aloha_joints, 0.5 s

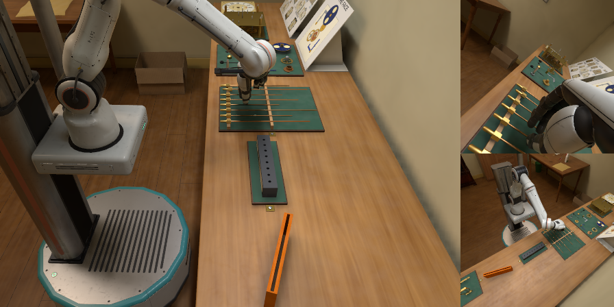R joints -3 21 108 34 73 -141, 546 200 57, 2 15 -99, -3 99 15, 8, tips 21 52 177, 33 81 178, 9 81 178, -14 57 94, -30 56 85. Torso joints 430. Base. Camera 497 -870 743, 0 74 -67, 100 1 1
[-0.059, 0.368, 1.888, 0.591, 1.269, -2.453, 0.06, 0.021, 0.052, 0.177, 0.033, 0.081, 0.178, 0.009, 0.081, 0.178, -0.014, 0.057, 0.094, -0.030, 0.056, 0.085, 0.430, 0.000, 0.000, 0.000]

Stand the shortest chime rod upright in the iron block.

[-0.065, 0.412, 1.899, 0.633, 1.227, -2.486, 0.06, 0.021, 0.052, 0.177, 0.034, 0.081, 0.178, 0.009, 0.081, 0.178, -0.014, 0.058, 0.093, -0.030, 0.056, 0.085, 0.430, 0.000, 0.000, 0.000]
